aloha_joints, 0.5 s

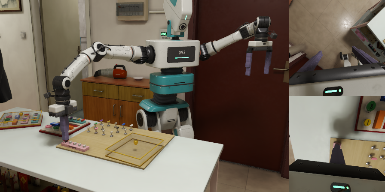R joints -59 109 5 43 142 -64 97, 320 -748 46, 1 0 -100, -57 82 -1, 0. L joints 124 34 -111 75 -63 97 -143, 519 238 313, 0 0 -100, 0 -100 0, 128. Torso joints 358. Base. Camera 1498 -922 538, -87 43 -25, 44 90 0
[2.169, 0.601, -1.936, 1.316, -1.102, 1.690, -2.489, 1.00, -1.025, 1.895, 0.080, 0.753, 2.474, -1.118, 1.690, 0.00, 0.358, 0.000, 0.000, 0.000]

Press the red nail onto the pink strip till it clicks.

[2.169, 0.590, -1.935, 1.304, -1.100, 1.695, -2.490, 1.00, -1.067, 1.894, 0.105, 0.744, 2.490, -1.112, 1.682, 0.00, 0.356, 0.000, 0.000, 0.000]
